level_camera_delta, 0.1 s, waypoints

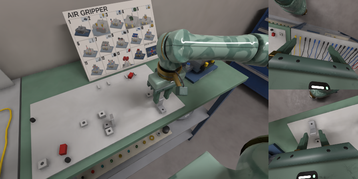R 100 389 301, -1 100 0, -89 -1 -45, 37. L -447 194 -116, 0 100 0, -88 0 -48, 110. Base. Head -29 49. Camera 1317, 0 75 66, 100 0 0

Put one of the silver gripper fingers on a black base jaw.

R500516500500499499500 L499500500 B500500499 E501500
